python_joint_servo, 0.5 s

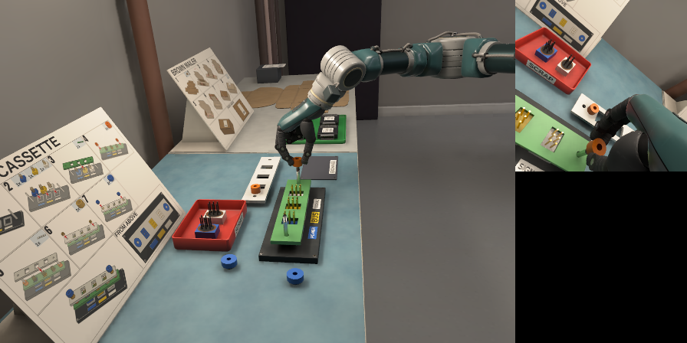R joints 78 63 -75 102 60 -68 46, 600 -275 954, -1 0 -100, 100 -7 -1, 15, tips 15 30 125, 23 59 126, 6 61 126, -10 43 56, -22 42 51. Torso joints 655. Base. Camera 542 588 1325, 16 -90 -42, -99 -13 -9
arm.servo_j([1.360, 1.097, -1.310, 1.776, 1.041, -1.195, 0.803])
arm.gripper.move(0.015)
arm.move_thumb(0.015, 0.030, 0.125)
arm.move_index(0.023, 0.059, 0.126)
arm.move_middle(0.006, 0.061, 0.126)
arm.move_ring(-0.010, 0.043, 0.056)
arm.move_little(-0.022, 0.042, 0.051)
torso.move(0.655)
base.move(0.000, 0.000, 0.000)

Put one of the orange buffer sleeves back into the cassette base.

arm.servo_j([1.335, 1.098, -1.316, 1.773, 1.021, -1.169, 0.811])
arm.gripper.move(0.000)
arm.move_thumb(0.015, 0.043, 0.122)
arm.move_index(0.022, 0.054, 0.124)
arm.move_middle(0.006, 0.053, 0.123)
arm.move_ring(-0.010, 0.044, 0.055)
arm.move_little(-0.021, 0.041, 0.051)
